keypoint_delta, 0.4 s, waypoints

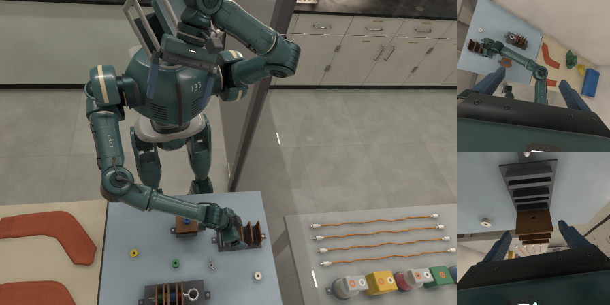R 172 1067 366, 54 84 8, -24 7 97, 96. L -53 499 471, -20 83 -52, -93 -33 -18, 110. Base. Camera 1153, 10 83 55, 99 -12 0

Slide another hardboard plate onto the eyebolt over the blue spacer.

R509509502484510497512492503 L499500500 B500500500
